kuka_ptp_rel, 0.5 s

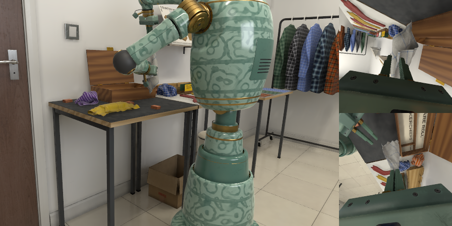R joints 127 -8 -123 51 161 -114 173, 554 -28 1182, 8 -25 -96, 100 4 7, 2. L joints 44 43 -65 110 75 -17 -14, 482 26 977, 44 -86 -26, 89 46 0, 22. Torso joints 359. Base. Camera -597 1108 1094, 64 -74 -22, -75 -66 4

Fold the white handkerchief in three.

R: PTP_REL {A1 -0.11, A2 -0.07, A3 -0.02, A4 -0.16, A5 0.00, A6 -0.03, A7 -0.05}
R: GRIP(2.9)
L: PTP_REL {A1 1.17, A2 -4.76, A3 4.86, A4 -12.74, A5 46.30, A6 -16.60, A7 -40.36}
